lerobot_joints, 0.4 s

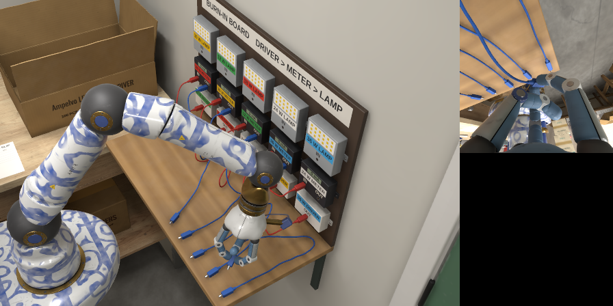R joints 16 29 -21 91 1 74 110, 414 -254 82, -27 -1 -96, -79 -57 23, 18, tips 0 28 99, 11 2 143, -12 3 143. Torso joints 527. Base. Camera 25 -831 1053, 40 61 -68, 85 -53 2
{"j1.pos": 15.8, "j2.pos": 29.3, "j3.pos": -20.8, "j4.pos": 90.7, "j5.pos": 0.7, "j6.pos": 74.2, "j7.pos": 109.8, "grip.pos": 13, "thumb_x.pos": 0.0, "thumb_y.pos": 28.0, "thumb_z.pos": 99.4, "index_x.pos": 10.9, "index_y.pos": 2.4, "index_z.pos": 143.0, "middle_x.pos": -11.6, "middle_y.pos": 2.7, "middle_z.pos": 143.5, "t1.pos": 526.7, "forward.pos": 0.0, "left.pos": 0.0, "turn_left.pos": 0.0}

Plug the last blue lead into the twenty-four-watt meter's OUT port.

{"j1.pos": 24.4, "j2.pos": 22.0, "j3.pos": -10.7, "j4.pos": 89.9, "j5.pos": 3.5, "j6.pos": 68.7, "j7.pos": 63.7, "grip.pos": 2, "thumb_x.pos": 0.0, "thumb_y.pos": 28.1, "thumb_z.pos": 99.3, "index_x.pos": -3.8, "index_y.pos": 1.4, "index_z.pos": 135.6, "middle_x.pos": 3.0, "middle_y.pos": 0.7, "middle_z.pos": 136.0, "t1.pos": 526.7, "forward.pos": 0.0, "left.pos": 0.0, "turn_left.pos": 0.0}
